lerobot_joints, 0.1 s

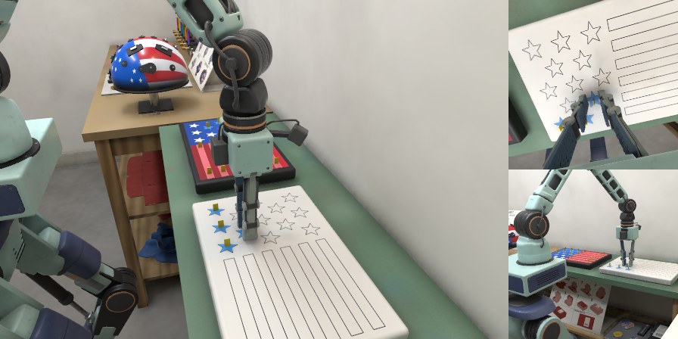R joints 15 33 -13 109 11 40 -36, 448 -202 54, 0 0 -100, 1 -100 0, 24. Torso joints 342. Base. Camera 331 -677 442, 23 84 -50, 96 -27 -1
{"j1.pos": 15.2, "j2.pos": 32.6, "j3.pos": -13.2, "j4.pos": 109.2, "j5.pos": 11.1, "j6.pos": 39.7, "j7.pos": -35.6, "grip.pos": 17, "t1.pos": 342.4, "forward.pos": 0.0, "left.pos": 0.0, "turn_left.pos": 0.0}

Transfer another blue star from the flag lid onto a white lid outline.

{"j1.pos": 14.9, "j2.pos": 31.1, "j3.pos": -13.6, "j4.pos": 109.1, "j5.pos": 10.6, "j6.pos": 41.1, "j7.pos": -35.2, "grip.pos": 17, "t1.pos": 342.5, "forward.pos": 0.0, "left.pos": 0.0, "turn_left.pos": 0.0}
